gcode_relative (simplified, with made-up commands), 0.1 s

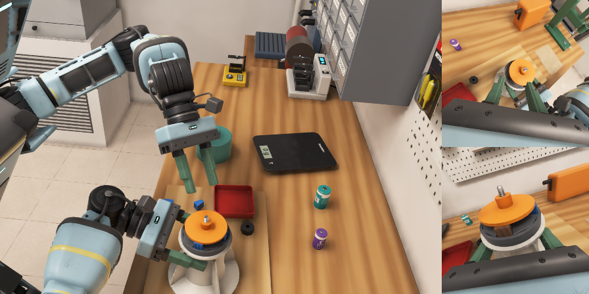R 596 75 101, 96 3 -26, 3 -100 -1, 79. L 570 132 213, 44 -49 -75, -62 -77 15, 44. Base. Camera 703 -403 729, -15 78 -61, 97 23 5

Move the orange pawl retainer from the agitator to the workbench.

T1 G91 G1 X0.0 Y0.0 Z0.0 A0.0 B0.0 C0.0 S70.3
T2 G91 G1 X2.9 Y-8.3 Z-4.9 A0.1 B-2.1 C-1.6 S43.5
